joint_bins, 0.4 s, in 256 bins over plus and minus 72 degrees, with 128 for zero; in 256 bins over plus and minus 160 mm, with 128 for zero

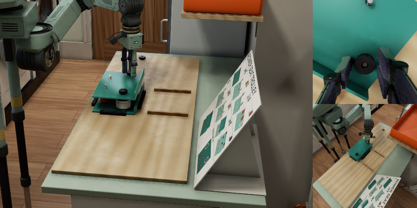R joints -74 111 68 126 60 95 96, 567 26 97, 0 0 -100, -44 90 0, 36. Torso joints 618. Base. Camera 617 -1783 796, 2 91 -42, 100 -2 2

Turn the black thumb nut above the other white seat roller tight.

127 129 128 128 127 127 43 77 128 128 128 128
